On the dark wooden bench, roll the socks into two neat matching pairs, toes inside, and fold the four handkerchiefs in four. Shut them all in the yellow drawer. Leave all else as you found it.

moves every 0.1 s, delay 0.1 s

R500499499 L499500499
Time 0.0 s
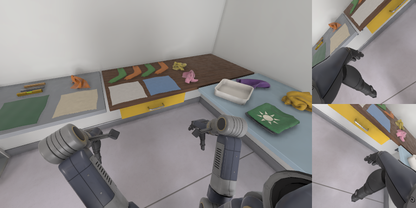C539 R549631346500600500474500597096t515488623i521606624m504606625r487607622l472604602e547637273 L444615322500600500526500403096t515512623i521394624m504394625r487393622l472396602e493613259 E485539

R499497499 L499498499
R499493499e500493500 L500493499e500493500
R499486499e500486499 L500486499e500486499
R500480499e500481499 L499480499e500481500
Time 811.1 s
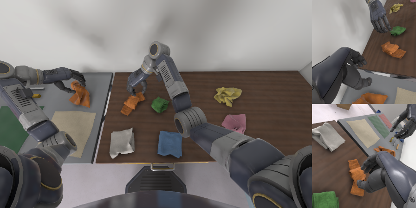C558 R479631351500600500404500474030t515524625i521569625m504569625r488569622l473571610e532605296 L408617348520597515424525440040t515481625i521426626m504425625r488425622l472423609e415615277 E500557

R498500497500509500500
R497500496500510500500
R497499496500511500500
R498500496500511500500
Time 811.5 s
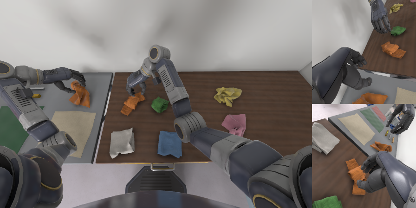C558 R477632350500600500401500489030t515524625i521569625m504569625r488569622l473571610e532609292 L408617348520597515424525440040t515481625i521426626m504425625r488425622l472423609e415615277 E500557

R498500496500511500500
R497500495500512500500
R497500495501512500500
R497501496501513500500
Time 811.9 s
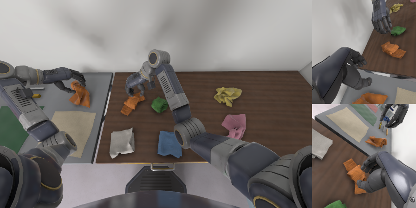C558 R475632348501600500400501507030t515524625i521569625m504569625r488569622l473571610e532613288 L408617348520597515424525440040t515481625i521426626m504425625r488425622l472423609e415615277 E500557

R496501496500514500500
R496501495500515500500
R496501496500515500500
R496501496500515501500
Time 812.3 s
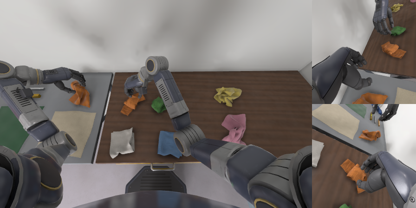C558 R473633347501600500404501529030t515524625i521569625m504569625r488570622l473571610e531616283 L408617348520597515424525440040t515481625i521426626m504425625r488425622l472423609e415615277 E500557

R496501495500516500500
R496501496501517500500
R495501496501517500500
R495502496500517500500
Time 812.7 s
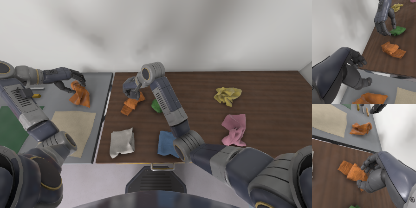C558 R471633346500600500415500552030t515524625i521569625m504569625r488570622l473571610e531619278 L408617348520597515424525440040t515481625i521426626m504425625r488425622l472423609e415615277 E500557

R495502496500517500500
R495503496500518500500
R495502497500518500500
R495502497500518500500
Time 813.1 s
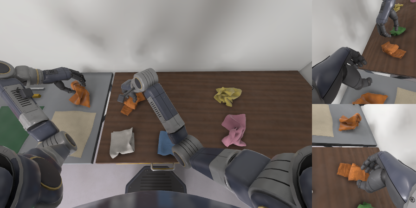C558 R468635345500600500432500573030t515524625i521569625m504569625r488570622l473571610e530621274 L408617348519597515424525440040t515481625i521426626m504425625r488425622l472423609e415615277 E500557

R495502498500519500500
R495503498501519500500
R494503498501519500500
R494504498500518500500
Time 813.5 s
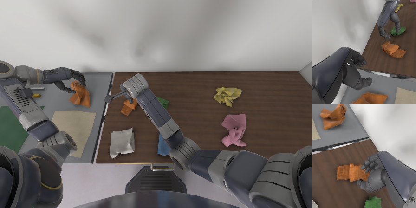C558 R466636344500600500456500590030t515524625i521569625m504569625r488570622l473571610e527621272 L408617348519597515424525440040t515481625i521426626m504425625r488425622l472423609e415615277 E500557

R494504499500518500500
R494505499500519500500
R493507498500519500500
R492508498500518500500
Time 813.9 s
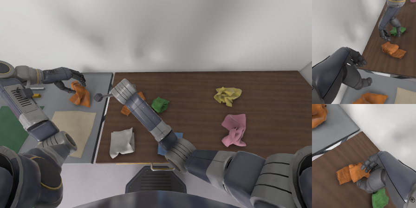C558 R463639344501600500483500599030t515524625i521569625m504569625r488570622l473571610e522619271 L408617348519597515424525440040t515481625i521426626m504425625r488425622l472423609e415615277 E500557

R493509499500518500500
R494510499501518500500
R494510499501517501500
R495511499500516501500
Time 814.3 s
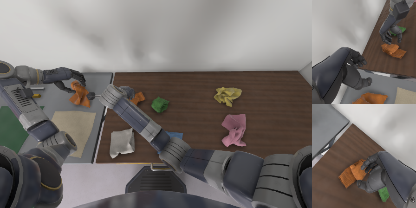C558 R459643344500600500510500600030t515524625i521569625m504569625r488570622l473571610e517616271 L409617348519597515424525440040t515481625i521426626m504425625r488425622l472423609e415615277 E500557

R496511499500516500500
R497510499500516500500
R498510499500515500500
R499509499500512500500
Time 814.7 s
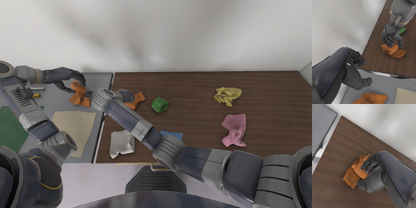C558 R457649344500600500533500594030t515524625i521569625m504569625r488570622l473571610e512612273 L409617348519597515424525440040t515481625i521426626m504425625r488425622l472423609e415615277 E500557

R500509499500509500500
R501509499500505500500
R501509499
R502509500
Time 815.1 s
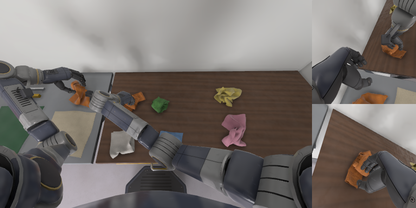C558 R457653344500600500541500591030t515524625i521569625m504569625r488570622l473571610e510610273 L409617348519597515424525440040t515481625i521426626m504425625r488425622l472423609e415615277 E500557

R502509500
R502509500
R501508500
R501506500
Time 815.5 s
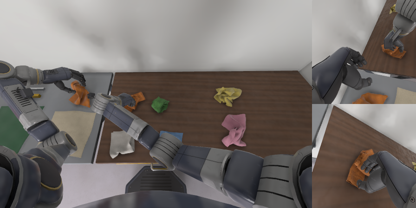C558 R457657344501600500541500591030t515524625i521569625m504569625r488570622l473571610e510610273 L409617348519597515424525440040t515481625i521426626m504425625r488425622l472423609e415615277 E500557

R501505500
R501504500
R501504500
R502504499
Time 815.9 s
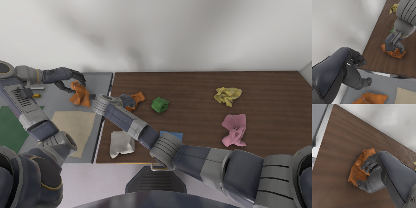C558 R457660345501600500541500591030t515524625i521569625m504569625r488570622l473571610e510610273 L409617348519597515424525440040t515481625i521426626m504425625r488425622l472423609e415615277 E500557

R502503499
R501503500
R501503500
R501502500
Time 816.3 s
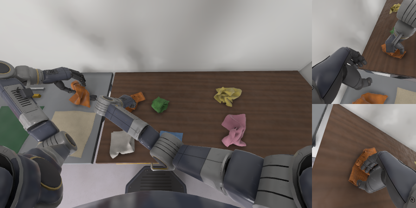C557 R458661345500600500541500591030t515524625i521569625m504569625r488569622l473571610e511610273 L409617348519597515424525440040t515481625i521426626m504425625r488425622l472423609e415615277 E500557

R502502499
R502502499
R501502500
R501501500
